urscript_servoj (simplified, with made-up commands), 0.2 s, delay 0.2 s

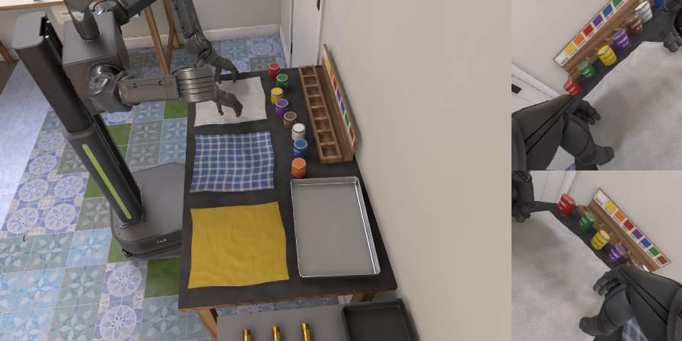R joints 111 35 -133 132 44 -71 122, 441 -132 31, 0 0 -100, 98 -19 0, 46, tips 13 10 104, 18 68 106, 3 69 105, -10 69 102, -24 70 92. L joints 107 28 -127 120 45 -57 101, 478 56 30, 0 0 -100, -98 20 0, 46, tips 13 -10 104, 18 -68 106, 3 -69 105, -10 -69 102, -23 -70 92. Torso joints 637. Base. Camera 281 -1178 998, 14 60 -79, 95 -29 -5
right: servoj([1.9373, 0.6040, -2.3169, 2.3042, 0.7763, -1.2436, 2.1234])
right: rq_move(111)
right: set_thumb([0.013, 0.010, 0.104])
right: set_index([0.018, 0.068, 0.106])
right: set_middle([0.003, 0.069, 0.105])
right: set_ring([-0.010, 0.069, 0.102])
right: set_little([-0.024, 0.070, 0.092])
left: servoj([1.8680, 0.4854, -2.2127, 2.1013, 0.7864, -0.9959, 1.7645])
left: rq_move(111)
left: set_thumb([0.013, -0.010, 0.104])
left: set_index([0.018, -0.068, 0.106])
left: set_middle([0.003, -0.069, 0.105])
left: set_ring([-0.010, -0.069, 0.102])
left: set_little([-0.023, -0.070, 0.092])
set_torso([0.637])
set_base([0.000, 0.000, 0.0000])

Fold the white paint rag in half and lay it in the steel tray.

right: servoj([1.9249, 0.5977, -2.3237, 2.2986, 0.7596, -1.2418, 2.1349])
left: servoj([1.8565, 0.4856, -2.2156, 2.0988, 0.7719, -0.9966, 1.7706])
left: set_index([0.018, -0.069, 0.106])
set_torso([0.636])
